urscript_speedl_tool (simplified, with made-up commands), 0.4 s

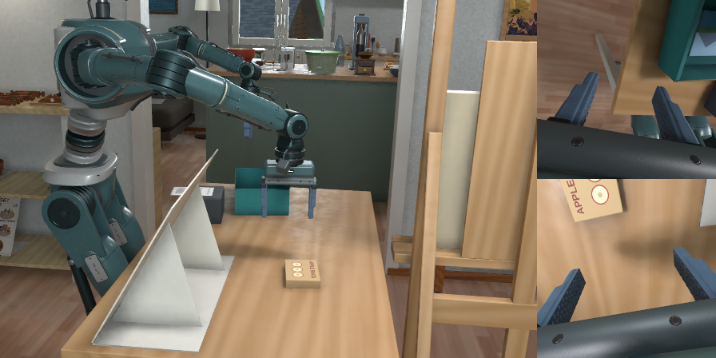R 55 470 1347, -1 100 0, -100 -1 -3, 97. L -59 426 2014, -2 97 -26, -9 -26 -96, 60. Base. Camera 590, 1 28 96, 100 -2 0

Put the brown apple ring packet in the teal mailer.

right: speedl(in_tool([0.186, -0.061, 0.031, -0.01, 0.02, 0.03]), a=5)
right: rq_move(29)
left: speedl(in_tool([0.000, 0.000, 0.000, 0.00, 0.00, 0.00]), a=5)
left: rq_move(115)
set_base([0.000, 0.000, 0.000])
